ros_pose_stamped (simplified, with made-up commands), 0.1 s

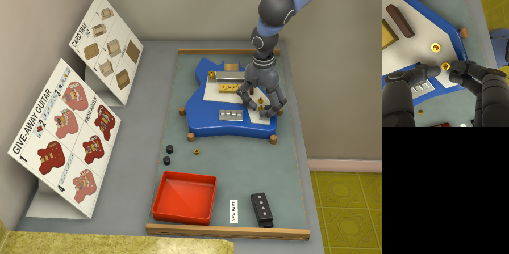R 678 -249 61, -1 0 -100, -96 26 1, 17, tips 0 -21 159, 15 19 160, -15 18 160. Base. Camera 490 762 911, 29 -68 -67, -93 -35 -5
pose: {position: {x: 0.6776, y: -0.2488, z: 0.0609}, orientation: {x: 0.606, y: -0.795, z: -0.005, w: 0.004}}
gripper: {position: 0.0175}
thumb: {thumb_x: 0.0000, thumb_y: -0.0211, thumb_z: 0.1590}
index: {index_x: 0.0152, index_y: 0.0194, index_z: 0.1604}
middle: {middle_x: -0.0152, middle_y: 0.0183, middle_z: 0.1598}
base: {forward: 0.0000, left: 0.0000, turn_left: 0.000}

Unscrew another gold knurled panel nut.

pose: {position: {x: 0.6798, y: -0.2504, z: 0.0605}, orientation: {x: 0.432, y: -0.902, z: -0.002, w: 0.004}}
gripper: {position: 0.0174}
thumb: {thumb_x: 0.0000, thumb_y: -0.0213, thumb_z: 0.1591}
index: {index_x: 0.0152, index_y: 0.0193, index_z: 0.1605}
middle: {middle_x: -0.0152, middle_y: 0.0181, middle_z: 0.1597}
